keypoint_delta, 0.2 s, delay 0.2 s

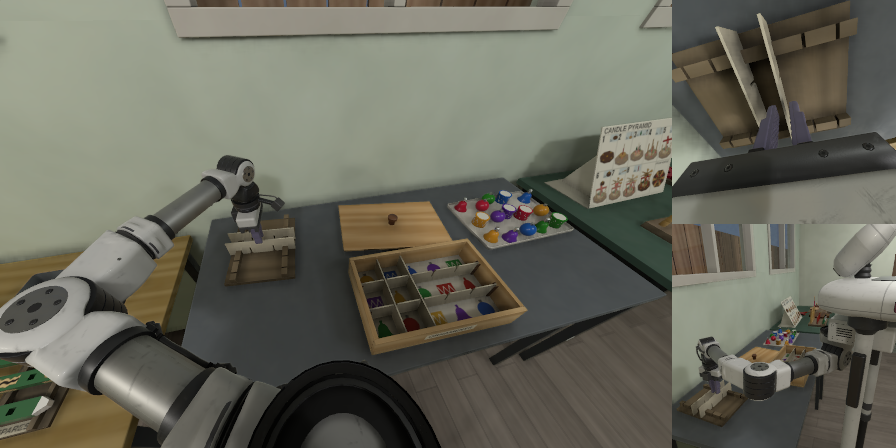R -233 500 458, 0 100 -1, 13 -1 -99, 16. Base. Camera 582, 0 70 72, 100 0 0

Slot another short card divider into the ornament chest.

R499527500499501494498501503 B500500500
